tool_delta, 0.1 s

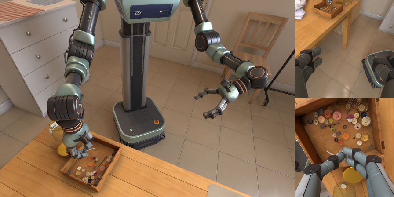R -205 574 314, 2 100 -1, -60 0 -80, 0, tips 0 -9 145, 12 4 146, -12 7 147. L 269 487 498, -80 59 -12, -13 2 99, 92, tips 0 55 145, 12 -54 146, -12 -54 146. Camera 639, 4 68 73, 100 -6 0

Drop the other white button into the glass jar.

R500501491500500500501t500506497i500496498m500494498 L500500500500500500501t500501500i500499500m500499500
